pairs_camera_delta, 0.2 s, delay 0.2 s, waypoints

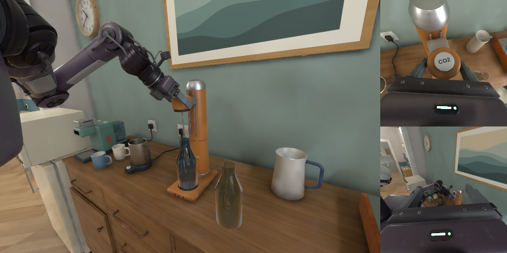R -47 -341 38, -26 -19 95, 95 -20 23, 110. L -31 -82 615, 62 52 59, 59 19 -78, 79. Camera 452, -7 -96 -28

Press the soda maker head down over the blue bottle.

R: position x=-1 y=+0 z=+0 rotation rx=+0.0 ry=+0.0 rz=-0.1 | L: position x=+1 y=-3 z=+0 rotation rx=-0.2 ry=+0.1 rz=+0.0 grip=-27
